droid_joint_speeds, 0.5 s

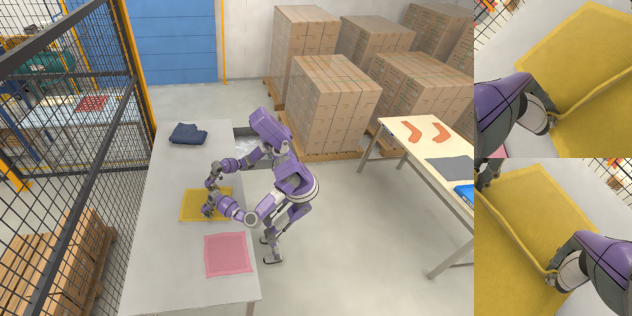R joints 50 12 -26 96 17 -96 18, 500 -101 834, -30 -5 -95, 94 16 -31, 0, tips 16 40 123, 21 55 124, 5 50 125, -13 49 121. L joints 74 31 -64 88 45 -77 40, 528 112 833, -30 5 -95, -94 17 31, 0, tips 10 -43 122, 19 -52 125, 5 -55 126, -13 -47 122. Torso joints 456. Base. Camera 465 1112 2262, -8 -73 -68, -99 11 1

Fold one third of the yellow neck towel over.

[0.01, 0.01, 0.01, -0.01, -0.04, 0.15, -0.01, 0.85, -0.009, -0.080, 0.031, 0.002, 0.047, 0.015, -0.002, 0.047, 0.010, 0.002, 0.019, -0.001, -0.01, 0.01, 0.02, -0.01, -0.09, 0.14, -0.02, 0.86, -0.008, 0.076, 0.032, 0.002, -0.054, 0.016, -0.001, -0.040, 0.010, 0.000, -0.025, -0.001, 0.000, 0.000, 0.000, 0.000]
